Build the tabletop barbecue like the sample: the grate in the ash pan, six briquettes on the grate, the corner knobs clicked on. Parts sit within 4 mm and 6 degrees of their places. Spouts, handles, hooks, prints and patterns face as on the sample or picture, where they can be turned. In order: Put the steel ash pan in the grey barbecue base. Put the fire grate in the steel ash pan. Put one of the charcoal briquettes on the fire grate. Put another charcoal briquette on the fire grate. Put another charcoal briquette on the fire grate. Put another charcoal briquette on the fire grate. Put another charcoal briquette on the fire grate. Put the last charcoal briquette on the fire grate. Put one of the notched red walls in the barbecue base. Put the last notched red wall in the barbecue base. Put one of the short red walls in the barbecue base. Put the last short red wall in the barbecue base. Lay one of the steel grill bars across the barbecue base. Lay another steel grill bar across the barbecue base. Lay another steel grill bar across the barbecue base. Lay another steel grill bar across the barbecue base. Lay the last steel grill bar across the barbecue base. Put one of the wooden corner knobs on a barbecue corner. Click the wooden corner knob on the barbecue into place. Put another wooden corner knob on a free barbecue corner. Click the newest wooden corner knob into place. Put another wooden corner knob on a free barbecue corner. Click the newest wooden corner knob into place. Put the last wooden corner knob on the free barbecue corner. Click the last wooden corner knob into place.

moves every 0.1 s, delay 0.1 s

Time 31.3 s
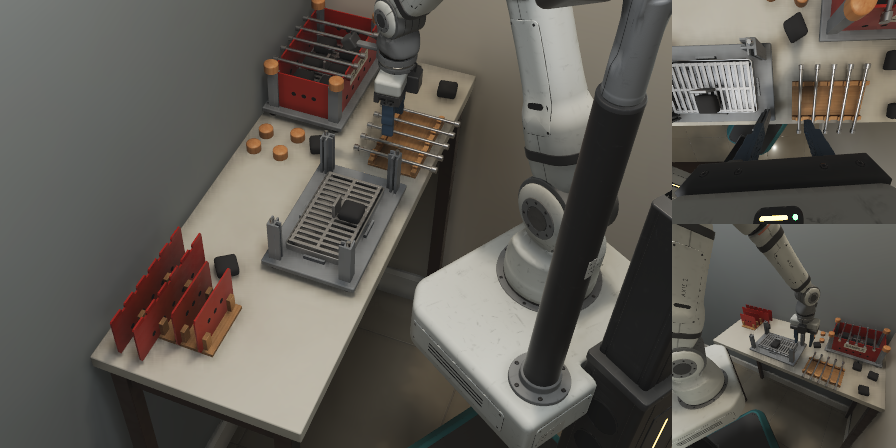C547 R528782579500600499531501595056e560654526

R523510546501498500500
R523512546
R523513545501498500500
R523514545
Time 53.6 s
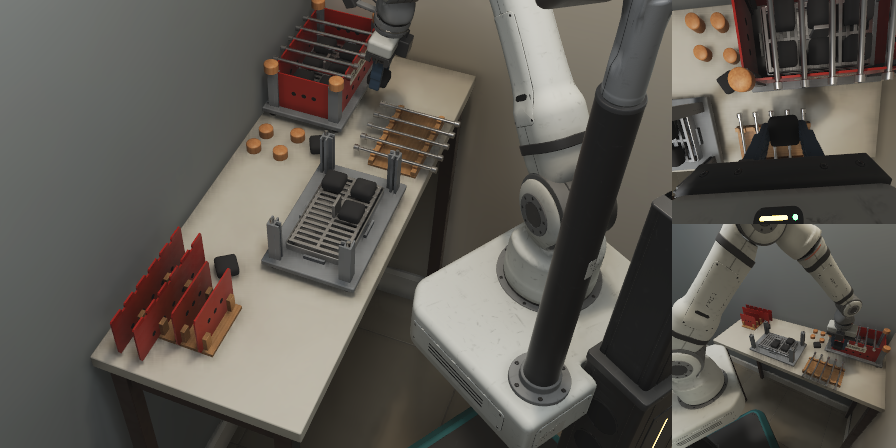C547 R518787608486599506537499593039e556664541

R482490452
R482491451
R482493451
R481494451
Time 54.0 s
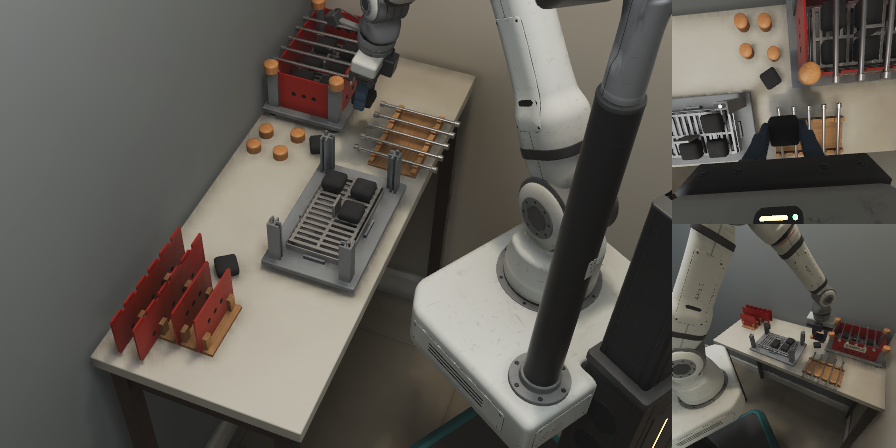C547 R510783587486599506537499593039e554657528

R481497451
R481498451
R481501452
R481504452
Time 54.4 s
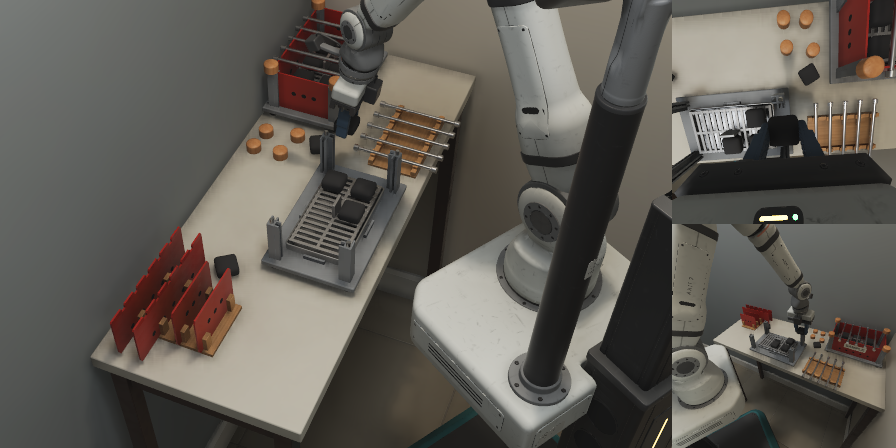C547 R502782566487599506537499593039e552653517

R481509453
R482514456
R487518465
R492520479
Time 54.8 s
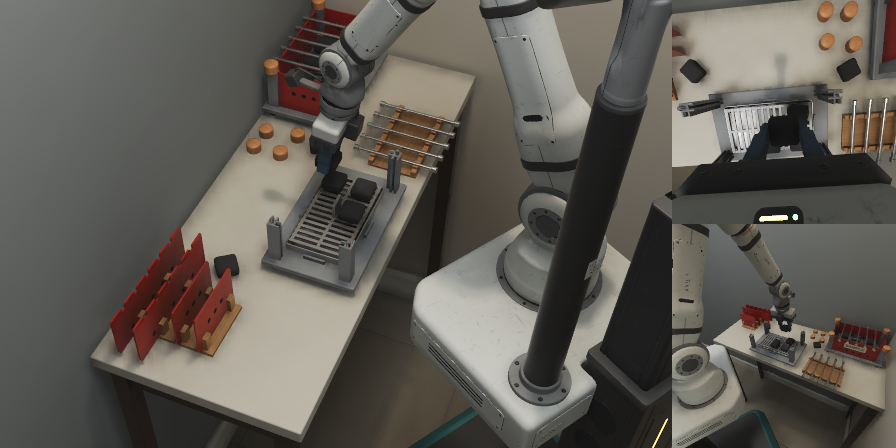C547 R494787547487599506537499593039e546654511

R496515491499500501500
R499507497
hold
hold
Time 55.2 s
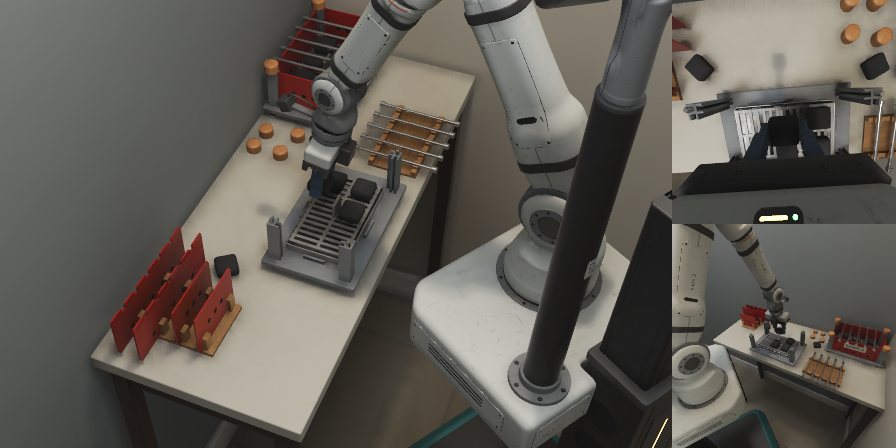C547 R492792543486599506537500593039e543655512

hold
R500510501
R500520500
R501525500
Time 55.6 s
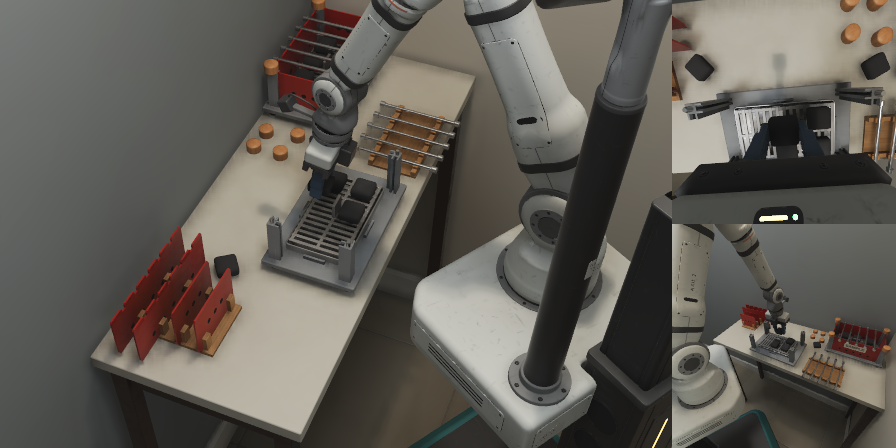C547 R492795543486599506537500593039e540658514

R501523500500500499500
R501517500
R499511500
R500506500
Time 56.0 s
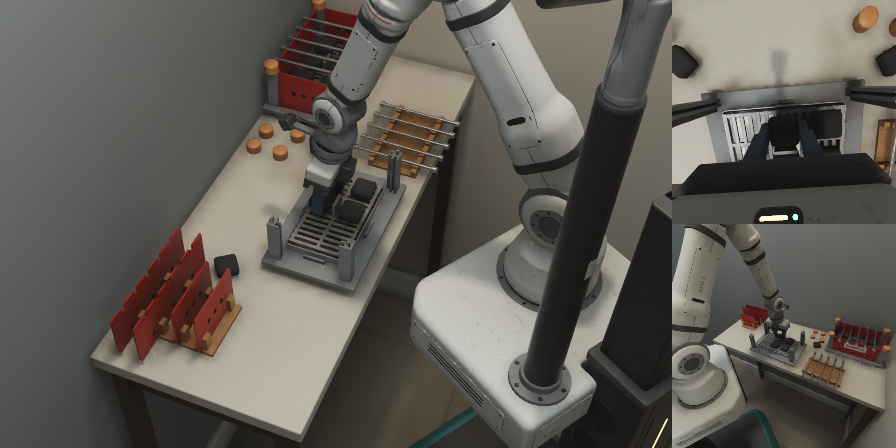C547 R492804543487599505537500593039e535662518

hold
hold
hold
R500499500500500500517
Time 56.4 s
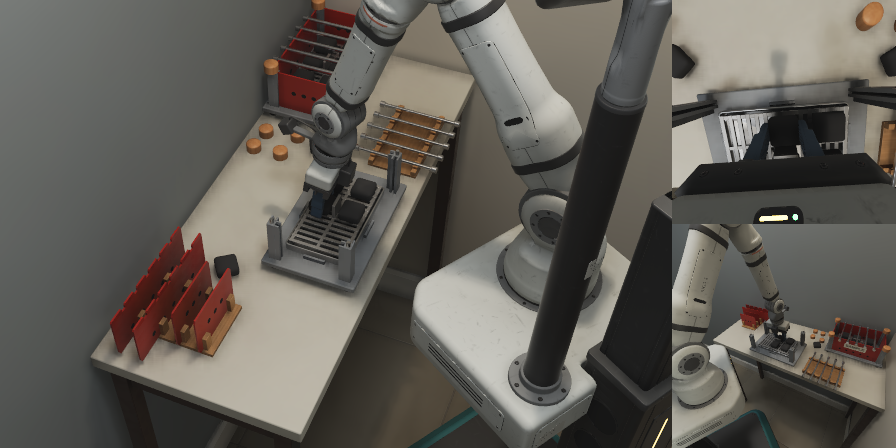C547 R492805543487599506537500593039e534662518

hold
hold
R500500500
R500498500
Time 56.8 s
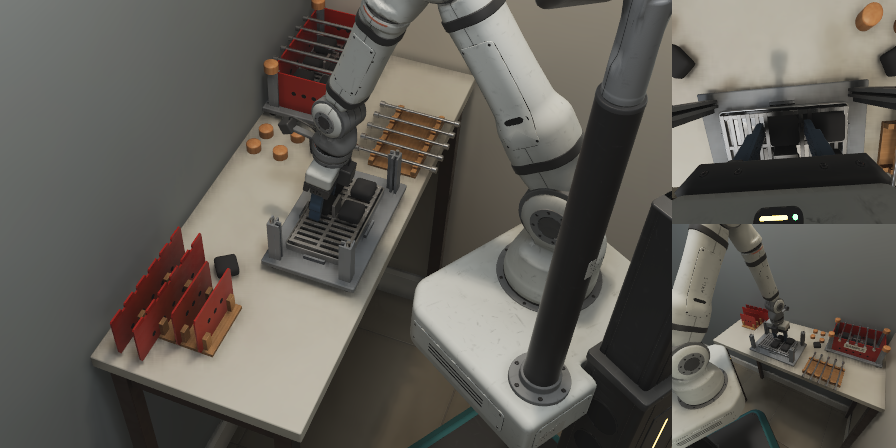C547 R492805543487599505537500593056e534662518

R500488500
R500476500
R501465502499504500500
R500461507498508500500
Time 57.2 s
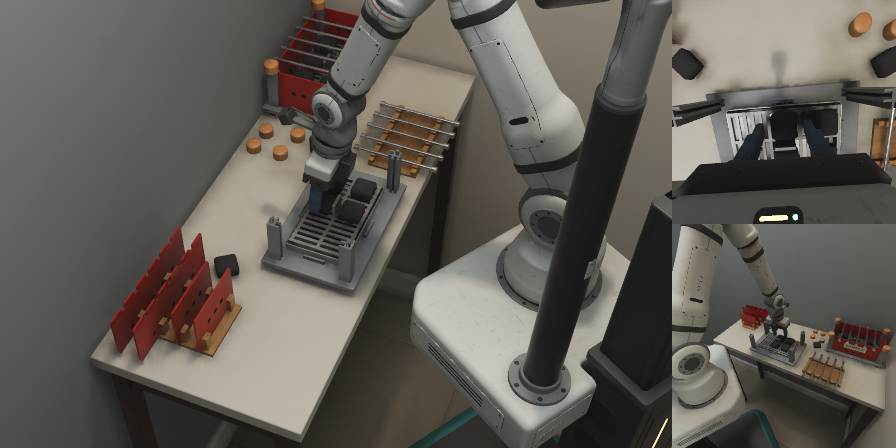C547 R492795543487599505539500592056e541657514

R499465518498513499500
R499474529497516498500
R499483537497518498500
R498488540497518498500
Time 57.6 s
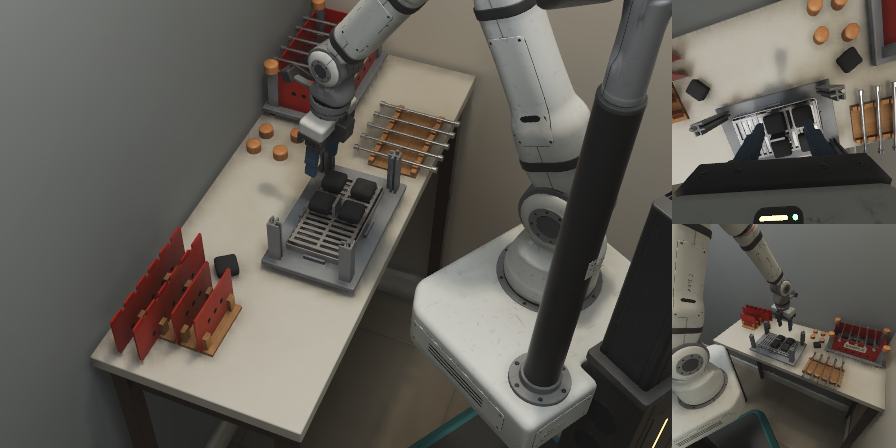C547 R492783555489599504558503581056e547654515

R498493541498518498500
R498498541498519499500
R499503541498519499500
R499507541498518498500
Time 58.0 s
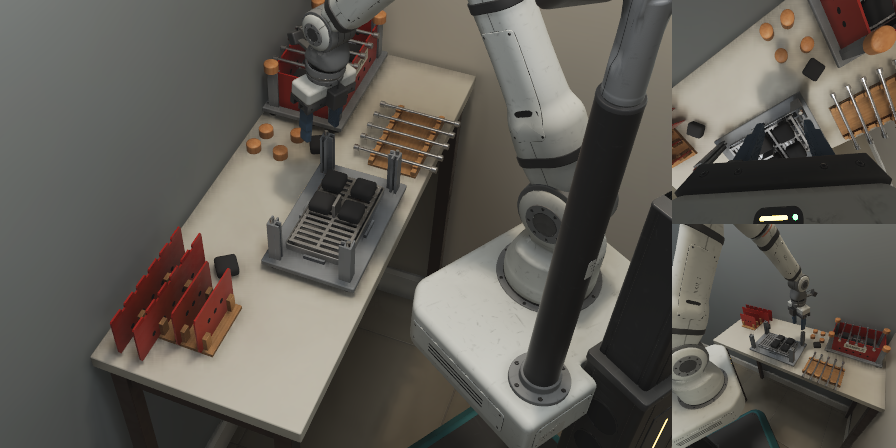C547 R492782572493600502579504562056e545659524

R498512539499518498500
R498518537499518498500
R499524532499518498500
R500530527499518498500
